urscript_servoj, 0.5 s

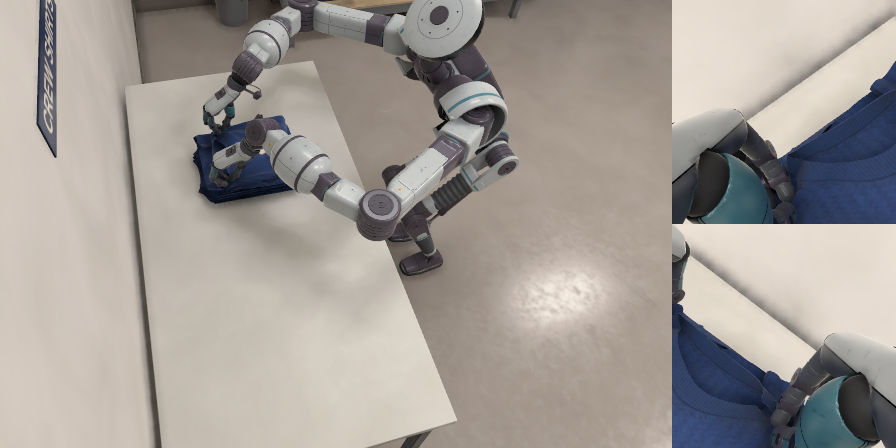R joints 120 43 -78 100 58 -74 52, 856 -137 113, 2 0 -100, 99 11 2, 0, tips 23 54 151, 30 73 154, 6 66 152. L joints 123 37 -86 98 56 -73 62, 865 73 86, 1 0 -100, -100 6 -1, 3, tips 23 -52 147, 30 -73 151, 6 -78 152. Torso joints 294. Base. Camera 935 1270 1509, -21 -54 -82, -96 28 6
servoj([2.0864, 0.7564, -1.3601, 1.7507, 1.0085, -1.2967, 0.9081]) # right
rq_move(255) # right
set_thumb([0.023, 0.054, 0.151]) # right
set_index([0.030, 0.073, 0.154]) # right
set_middle([0.006, 0.066, 0.152]) # right
servoj([2.1486, 0.6420, -1.5001, 1.7029, 0.9763, -1.2727, 1.0746]) # left
rq_move(249) # left
set_thumb([0.023, -0.052, 0.147]) # left
set_index([0.030, -0.073, 0.151]) # left
set_middle([0.006, -0.078, 0.152]) # left
set_torso([0.294])
set_base([0.000, 0.000, 0.0000])

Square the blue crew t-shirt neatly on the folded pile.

set_thumb([0.024, 0.069, 0.145]) # right
set_index([0.029, 0.057, 0.148]) # right
set_middle([0.006, 0.064, 0.151]) # right
servoj([2.1470, 0.6500, -1.4985, 1.7211, 0.9731, -1.2792, 1.0823]) # left
rq_move(255) # left
set_thumb([0.023, -0.062, 0.146]) # left
set_index([0.029, -0.063, 0.149]) # left
set_middle([0.006, -0.071, 0.151]) # left
set_base([0.000, 0.000, 0.0001])
